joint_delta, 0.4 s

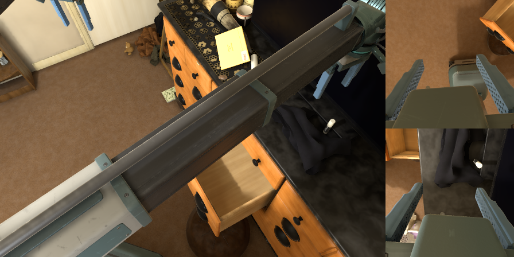R joints 34 218 205 0 -90 -76, 729 -636 1151, -1 0 -100, 67 -74 -1, 80. L joints 0 146 196 0 -90 0, 794 169 1152, 0 0 -100, 0 -100 0, 80. Torso joints 902. Camera 177 -456 1755, 48 20 -86, 30 -95 -5

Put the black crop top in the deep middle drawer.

R495512512502504471500
